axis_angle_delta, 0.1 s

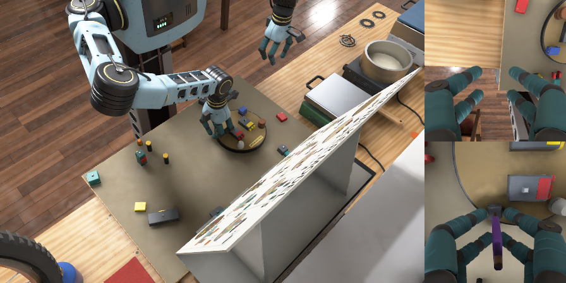R 377 -49 912, 3 0 -100, 100 5 3, 20, tips 18 -18 130, 19 19 130, -19 9 128, -19 -9 128. L 343 238 1045, 0 0 -100, 4 -100 0, 34, tips 18 25 131, 19 -25 131, -19 -25 131, -19 25 131. Base. Camera 853 -526 1796, -42 40 -81, 67 74 2

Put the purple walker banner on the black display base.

right position: 0.0 0.0 0.3; gripper: 3.5; thumb: 0.0 -0.9 0.1; index: 0.0 0.7 0.1; middle: 0.0 1.4 0.3; ring: 0.0 -1.3 0.3
left position: 0.0 0.0 0.0; gripper: 3.4; thumb: 0.0 0.0 0.0; index: 0.0 0.0 0.0; middle: 0.0 0.0 0.0; ring: 0.0 0.0 0.0
base: 0.0 0.0 0.0
